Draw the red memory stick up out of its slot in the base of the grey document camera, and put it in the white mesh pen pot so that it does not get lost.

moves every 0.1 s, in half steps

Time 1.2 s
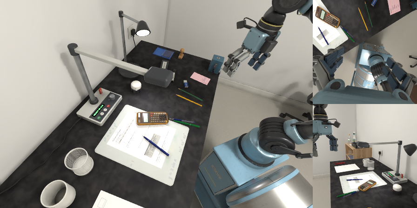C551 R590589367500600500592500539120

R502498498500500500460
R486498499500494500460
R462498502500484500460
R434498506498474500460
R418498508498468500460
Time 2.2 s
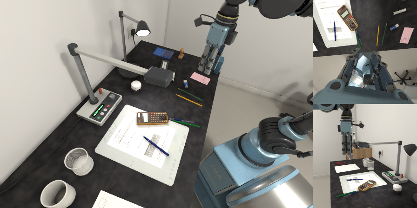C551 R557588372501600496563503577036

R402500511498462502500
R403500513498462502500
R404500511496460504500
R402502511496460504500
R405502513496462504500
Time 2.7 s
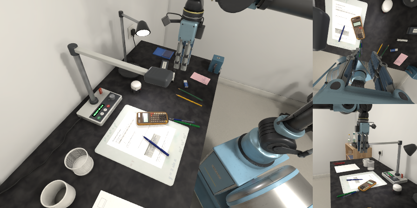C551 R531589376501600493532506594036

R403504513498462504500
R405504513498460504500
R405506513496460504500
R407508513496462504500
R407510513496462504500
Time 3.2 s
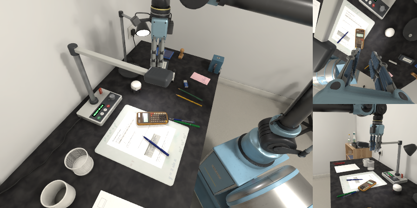C551 R506590380501600490498510600036

R407512513496462506500
R407516515496462506500
R409516515496462506500
R411520517496460506500
R415522517496462508500
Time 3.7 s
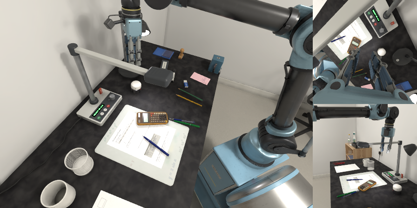C551 R482595385501599487463512592036

R417528519496462508500
R419530518497462510500
R421538518497462510500
R427542516497462510500
R431550518495462512500
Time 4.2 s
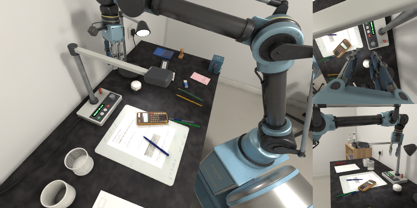C551 R462605390498599483433511573036

R435554518495464512500
R439558515495464514500
R441562513497464514500
R449562513497466514500
R454558509499470512500
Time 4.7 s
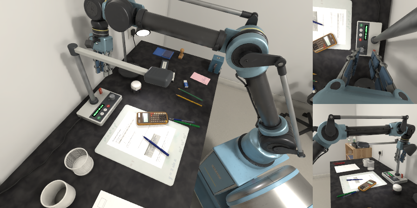C551 R446621394493597477412505548036

R464548504499476510500
R470536502500482508500
R482522501500488506500
R492508498
hold
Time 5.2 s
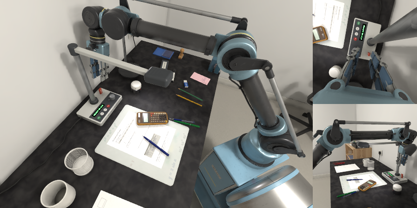C551 R441628395491597476407500537036

hold
hold
hold
hold
R502496498
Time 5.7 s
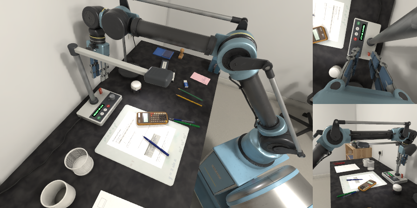C551 R441628395490597476407500537036

hold
R502496498
hold
hold
R486516499
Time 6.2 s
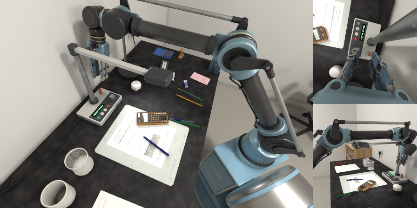C551 R441627395490597476407500537036

R470538502
R464560502
R472568500
R480570497
R488564495500500500492
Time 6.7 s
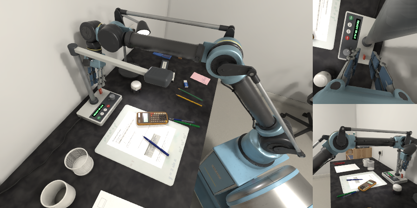C551 R433644396491597476407500537036

R496556494
R500546494500500500488
R500532494
R500520496
R500510496
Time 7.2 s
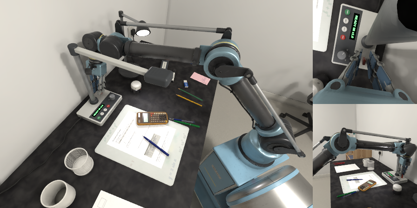C551 R433654395490597476407500537024

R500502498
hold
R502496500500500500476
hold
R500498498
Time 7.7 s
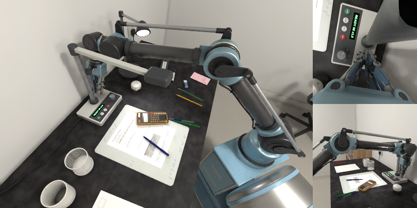C551 R433654395491597476407500537008

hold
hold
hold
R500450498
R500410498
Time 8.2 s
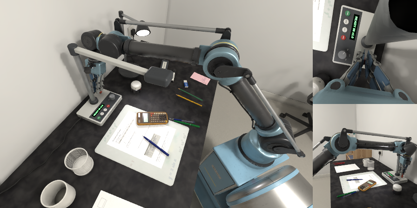C551 R433648395491597475407501537010

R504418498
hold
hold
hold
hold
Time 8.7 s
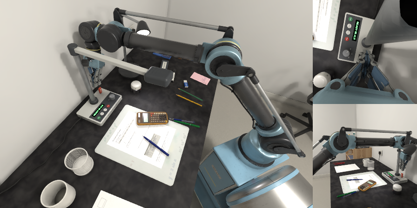C551 R433642395491597476407500537000

hold
R502498498500500500536
hold
hold
hold
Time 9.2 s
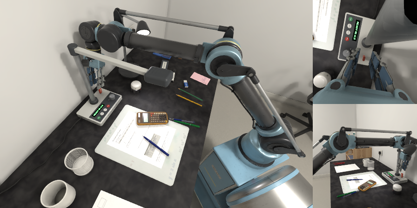C551 R433642395491597476407500537036

hold
hold
R500506498
R498526500
R498542500500500500492
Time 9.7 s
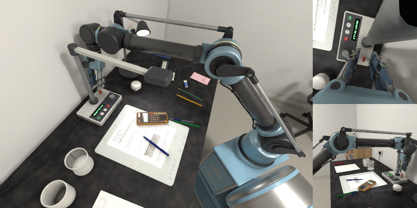C551 R433646395491597476407500537036

R498544498
R500536496502498500489
R500526496
R500516496500500500500
hold
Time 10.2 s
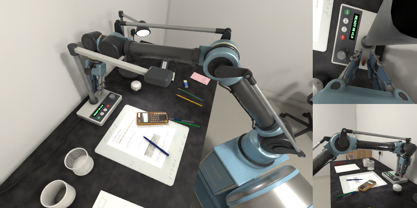C551 R432653394491597476407500537024

hold
R502498498500500500476
hold
hold
hold
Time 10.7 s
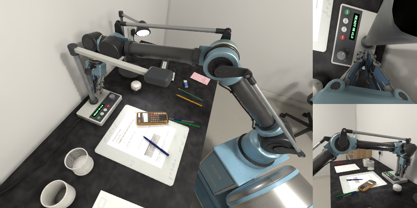C551 R433654394491597476407500537008

hold
hold
R500450498
R500410498
R502422498
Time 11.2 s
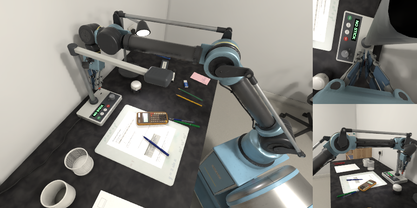C551 R432643394491597476407501537008

R500470498
hold
hold
R506470504498500508500
R512442507497498514500
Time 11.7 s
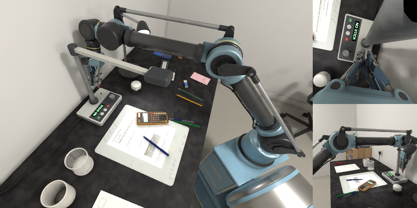C551 R433638395488596475407498537008

R523414515495498518500
R529406518495498518500
R537396520497500518500
R537392514499500516500
R537390512501500514500
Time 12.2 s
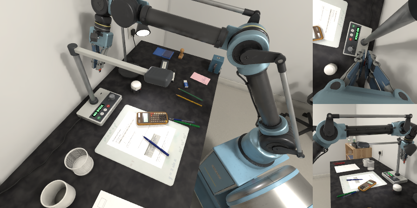C551 R441613400474592472408485536008

R534390506503498514500
R530388496505500512500
R527388488507500510500
R523388481506500508500
R518388471508500508500
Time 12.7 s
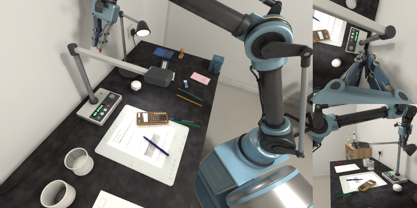C551 R448587399467591476409476535008

R514392461508500508500
R511396451510500505500
R509402439510502503500
R506410426510502503500
R501428412512502501500
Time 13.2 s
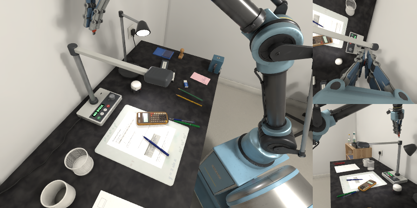C551 R451559384463592485411469533008

R496448398512502499500
R492476386510502497500
R490498384508502496500
R488522388506502494500
R486538393506502492500
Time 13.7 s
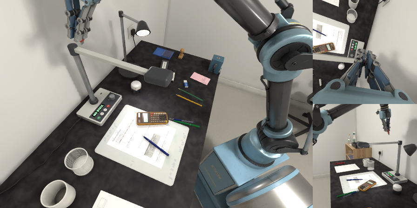C551 R448558357466594493410470532008

R486552399503502490500
R485562403503500490500
R485568409503500490500
R485572413501502490500
R485576417501502488500
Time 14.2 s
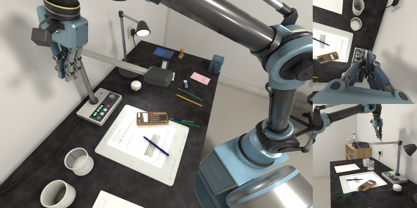C551 R444575333474597497408477533008

R486578419501502488500
R484580421501502488500
R484582423501502488500
R486586427501502488500
R488588431501502488500
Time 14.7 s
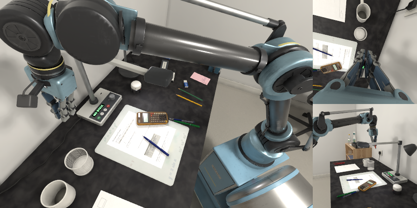C551 R440598314484599499407486534008

R488590435501502486500
R489590439501502486500
R491586450501500488500
R494576462501500490500
R497562474501502490500
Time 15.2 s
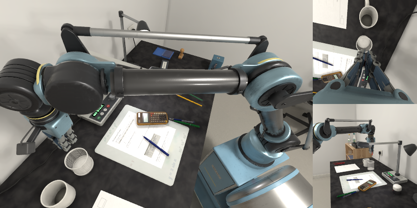C551 R437620301495600500406495535008

R497548482500502492500
R498526492
hold
hold
hold
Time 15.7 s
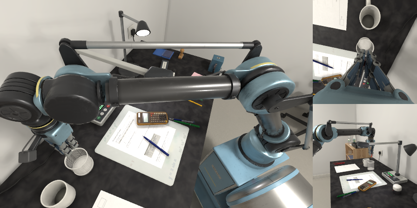C551 R437625300497600499407498535008

R500526494502500498500
R495556490502500496500
R493576490502500496500
R498576494500500496500
R500570496
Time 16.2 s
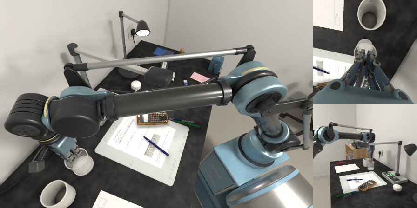C551 R436640299500600500406500535008

R500556498
R500540498
R502528498
R502514498
hold
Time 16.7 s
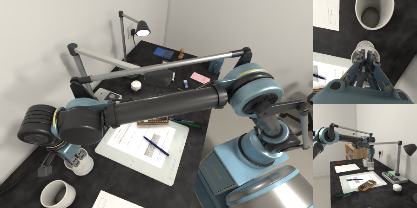C551 R436649299500600500406500535008

hold
R500500498502500500510
R500500498502500500507
hold
hold
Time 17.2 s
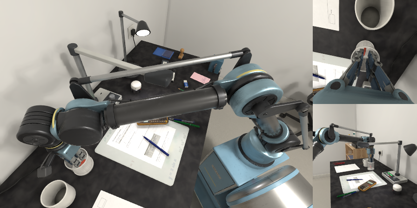C551 R436649299500600501406500535015

R502494498
R502476498
R500456498
R500434498
R500422498500500500540
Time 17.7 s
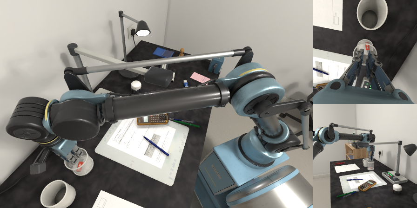C551 R436639299501600501406500535015

R502416498500500500540
R502420498500500500540
R502432498500500502540
R500448498500500502523
R500470498
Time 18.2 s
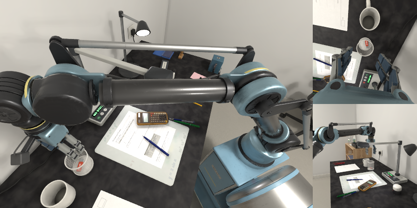C551 R436622299500600501406500535080

hold
hold
hold
hold
hold
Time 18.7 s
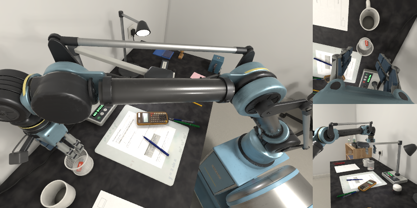C551 R436621299500600501406500535081

hold
R500500496
hold
hold
hold
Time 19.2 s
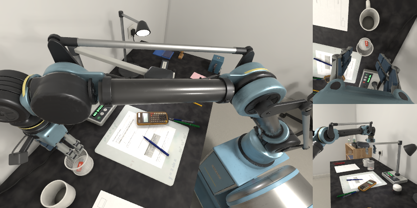C551 R436622298500600501406500535081

hold
hold
hold
hold
hold
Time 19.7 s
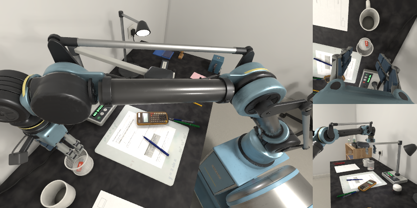C551 R436622298500600501406500535081

hold
hold
hold
hold
hold
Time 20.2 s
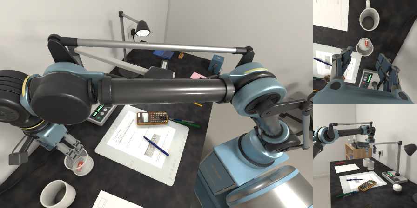C551 R436622298500600501406500535081

hold
hold
hold
hold
hold
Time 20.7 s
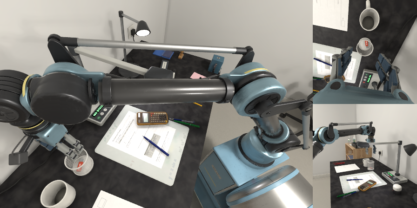C551 R436622298500600501406500535081

done
